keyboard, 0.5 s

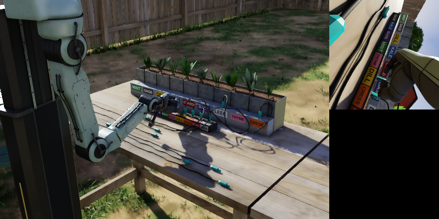R 68 702 1683, 87 40 27, -30 1 95, 13, tips 19 33 128, 23 76 131, 8 53 79, -13 50 71. Base. Camera 760, -1 38 92, 100 3 0

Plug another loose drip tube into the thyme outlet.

> a22 r30 s75 i10 e14 j11 z15 thumb 1 -6 -1 index -1 8 0 middle 0 0 6 ring 0 -1 6
